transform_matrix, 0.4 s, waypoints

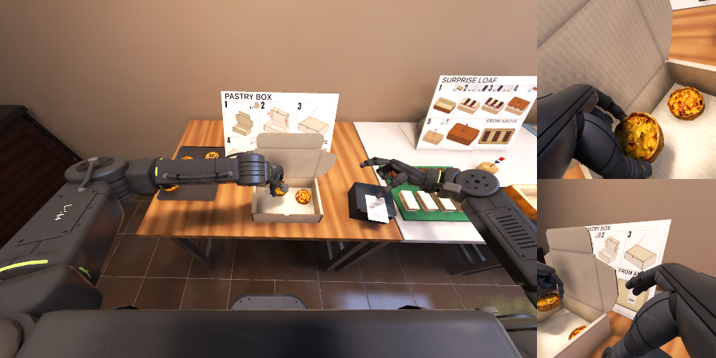R 442 -302 169, -4 78 -62, 93 25 26, 81, tips 13 -11 103, 20 89 104, 5 90 105, -8 34 56, -18 33 50. L 467 -31 99, -6 -13 -99, -93 37 0, 33, tips 13 -8 104, 13 -70 105, 5 -38 53, -9 -35 47, -18 -36 43. Base. Head 0 53. Camera 128 -2 587, 61 0 -80, 0 -100 0
right matrix: -0.357 0.933 -0.037 0.442 0.569 0.249 0.784 -0.302 0.741 0.259 -0.620 0.169; gripper: 0.081; thumb: 0.013 -0.011 0.103; index: 0.020 0.089 0.104; middle: 0.005 0.090 0.105; ring: -0.008 0.034 0.056; little: -0.018 0.033 0.050
left matrix: -0.366 -0.929 -0.055 0.467 -0.920 0.370 -0.129 -0.031 0.140 0.004 -0.990 0.099; gripper: 0.033; thumb: 0.013 -0.008 0.104; index: 0.013 -0.070 0.105; middle: 0.005 -0.038 0.053; ring: -0.009 -0.035 0.047; little: -0.018 -0.036 0.043
base: 0.000 0.000 0.000
head: -0.001 0.918

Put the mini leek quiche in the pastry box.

right matrix: -0.358 0.933 -0.037 0.442 0.569 0.249 0.784 -0.301 0.740 0.260 -0.620 0.169; thumb: 0.013 -0.010 0.103; ring: -0.008 0.033 0.056
left matrix: -0.353 -0.934 -0.053 0.469 -0.925 0.357 -0.130 -0.062 0.141 0.003 -0.990 0.100; gripper: 0.018; thumb: 0.013 -0.020 0.104; index: 0.014 -0.059 0.105; little: -0.018 -0.036 0.042
